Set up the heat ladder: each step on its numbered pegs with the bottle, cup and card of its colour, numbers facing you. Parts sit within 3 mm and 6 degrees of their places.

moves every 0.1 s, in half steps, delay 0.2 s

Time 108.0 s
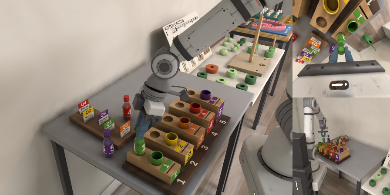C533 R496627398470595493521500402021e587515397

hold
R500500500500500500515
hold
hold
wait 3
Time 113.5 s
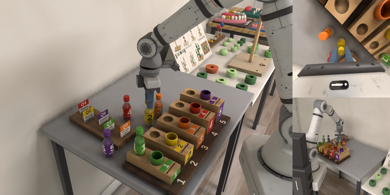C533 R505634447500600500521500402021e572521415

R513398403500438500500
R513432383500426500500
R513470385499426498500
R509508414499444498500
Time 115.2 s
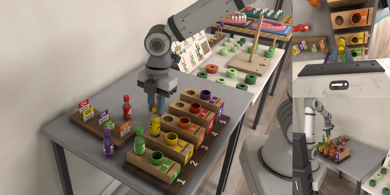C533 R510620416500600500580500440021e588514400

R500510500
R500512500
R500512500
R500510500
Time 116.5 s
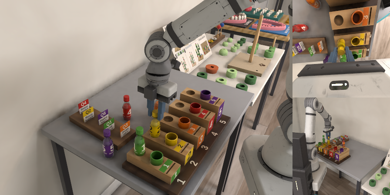C533 R510625416500600500580500440030e585515401

hold
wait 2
R500488500500500500506
R501472502
R505454506
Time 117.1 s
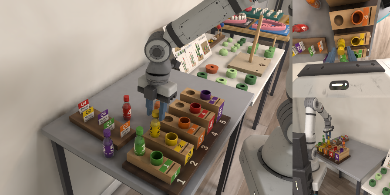C533 R510625416500600500580500440036e586515401

R511448517
R524470546
R535498576
R535520601
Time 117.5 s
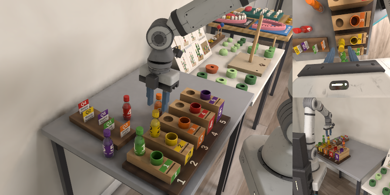C533 R511615418500600500580500440042e590514400

R528530614
R513538621
R499538620502500499500
R489536605
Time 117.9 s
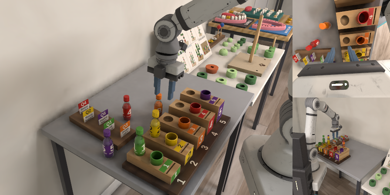C533 R517620440499600499580500440042e591514405

R484532583
R488524547
R494516519
R498508505
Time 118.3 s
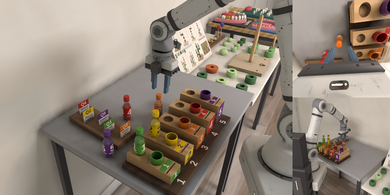C533 R515627460500600499580500440042e581518416

hold
hold
R499500498
hold
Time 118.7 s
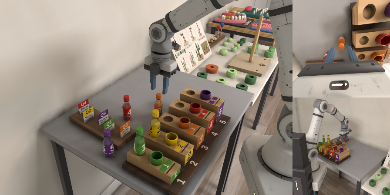C533 R515629461500600500580500440042e579520418

hold
R500502500
R502508499
R502518499
R500528500
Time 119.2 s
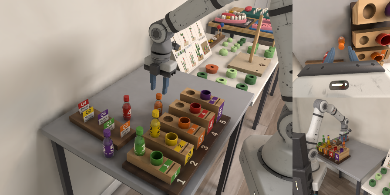C533 R515629461500600500580500440042e579520418

R500534500
R500532500
R502522499
R500510500
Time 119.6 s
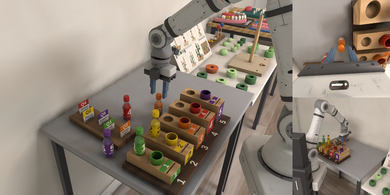C533 R515634461500600500580500440042e576521419

R500504500
hold
R500500500500502500475
hold
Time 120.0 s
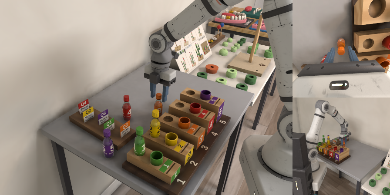C533 R515637461500600500580500440042e575522420

R500500500500500500500
hold
hold
hold
hold
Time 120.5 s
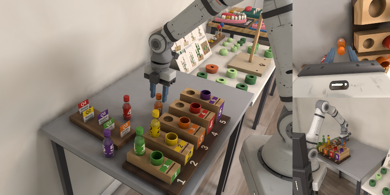C533 R515637461500600500580500440042e575522420

hold
hold
hold
hold
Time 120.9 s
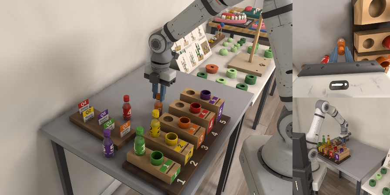C533 R515637461500600500580500440021e575522420

R500500500500500500495
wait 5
R500488500
R500470500
R502440495500506500500
R502414487500518500500
R508400471500542500500
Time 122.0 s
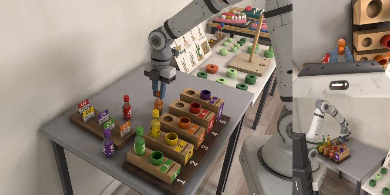C533 R515633461500600500580500439021e576521420

R513402455500566500500
R515424443500582500500
R515450438498588501500
R514480436498592501500
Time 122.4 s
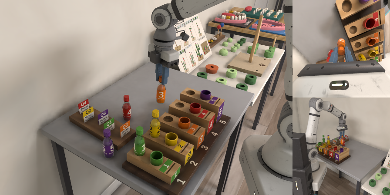C533 R517613454500600501552501415021e587516411

R514498436498592501500
R513512439498588501500
R513518446498580501500
R509522461499556498500
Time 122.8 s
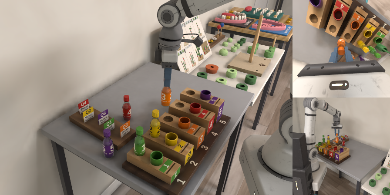C533 R520610440500600500488500401021e595513404

R505524479499530498500
R501524493500512500500
R502518499498504501500
R500510500
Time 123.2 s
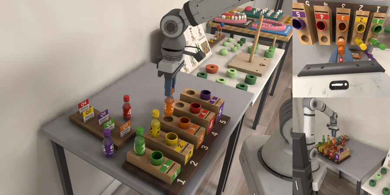C533 R522615433501600500454500411021e597513402

R500504500500500500500
R500502500
hold
hold
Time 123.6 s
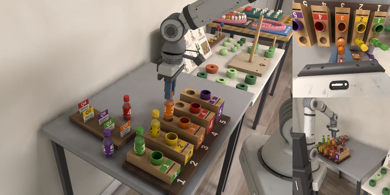C533 R522617433500600500454500411021e596513402

hold
R500502500
R501504502
R501506502
R502508499
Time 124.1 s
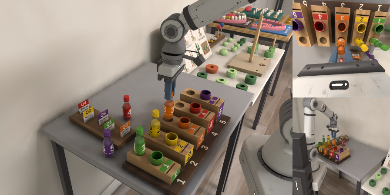C533 R522617433500600500454500411021e596513402

R502512499
R500512500
R500510500
R500510500
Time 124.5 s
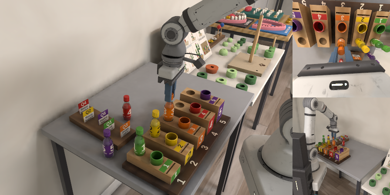C533 R522620433500600500454500411021e595513403

R500508500
R500504500
R500502500
hold
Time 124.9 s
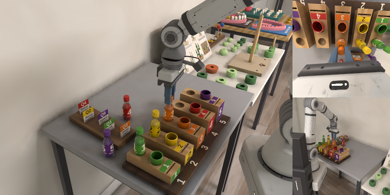C533 R522622434500600500454500411021e594513403

hold
R500502500500500500515
hold
hold
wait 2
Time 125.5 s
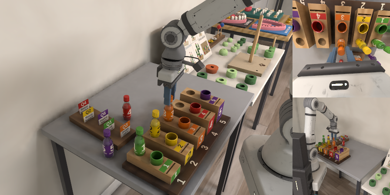C533 R522622434500600500454500411034e594513403

hold
R500498500
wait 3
R500484500500500500506
R498466501
R490448507
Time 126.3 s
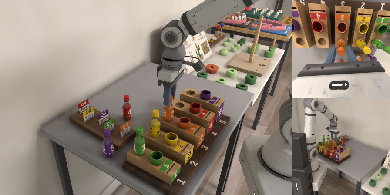C533 R522622434500600500454500411036e594513403

R475442517
R442464539
R409498559
R388528571
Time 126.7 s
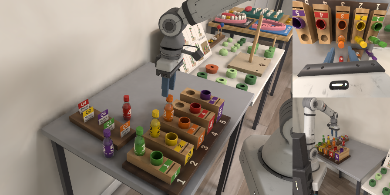C533 R520614435500600500454500411042e596513402

R385544573
R394556569
R407562560
R442556539
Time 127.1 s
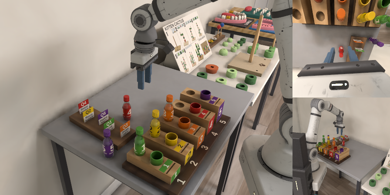C533 R501614447501600500454500411042e574520413

R473544518
R491526505
R496514502
R500506500
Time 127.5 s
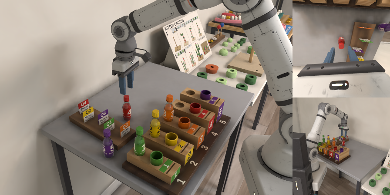C533 R484626457501600500454500411042e560530421

hold
hold
hold
R500502500500502500500
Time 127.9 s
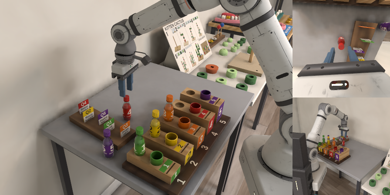C533 R484628458500600500454500411042e559530421

R502508499
R502518499
R500528500
R500532500
R500532500
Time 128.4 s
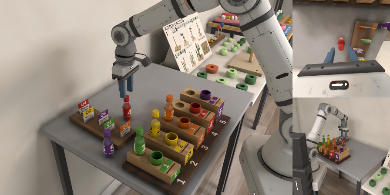C533 R484630457500600500453500412042e558531421

R500522500
R500512500
R500504500
hold
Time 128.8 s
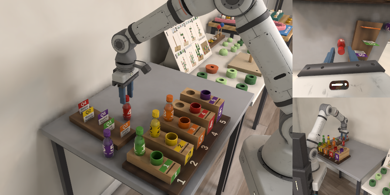C533 R484637458500600500453500412042e556533422

hold
R500498500500500500475
hold
R500500500
hold
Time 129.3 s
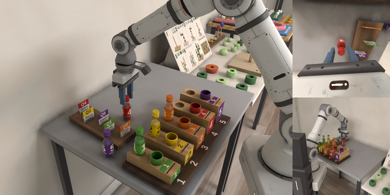C533 R484637457500600500453500412042e556533423

hold
hold
hold
R500500500500500500495
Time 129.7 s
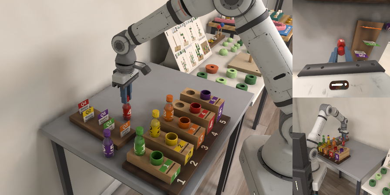C533 R484637457500600500453500412021e556533423

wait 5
R500486500
R503466501
R515430499
R533404494500498500500
R569396489500494500500
R605408486500490500500
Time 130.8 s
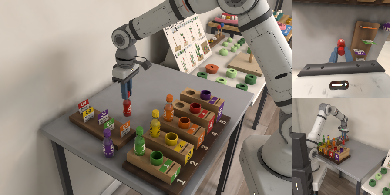C533 R485630458500600500453500412021e559530421

R630440482500488500500
R640472479499488498500
R637492481499488498500
R628498481499488498500
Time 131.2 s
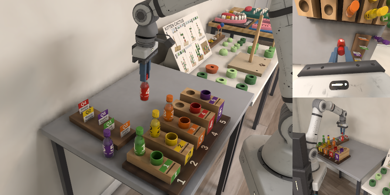C533 R505612455499600500459500409021e580518413

R595502487501490497500
R559506492
R526512498
R508514498
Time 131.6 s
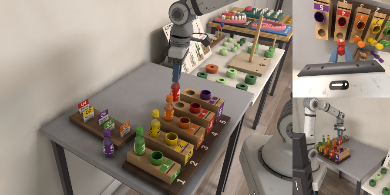C533 R529611451499600500466499406021e599513404

R500510500
R500506500
hold
R500502500
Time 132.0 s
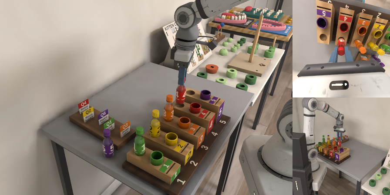C533 R534613451500600500467500406021e601512403

hold
hold
R500502500
R500504500
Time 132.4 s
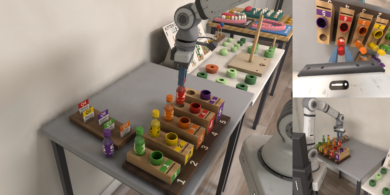C533 R534614451500600500467500406021e601512403

R500506500
R500508500
R500512500
R500512500
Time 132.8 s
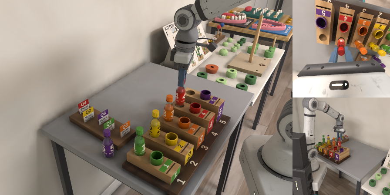C533 R534615451500600500467500406021e600512404

R500510500
R500510500
R500508500
R500504500
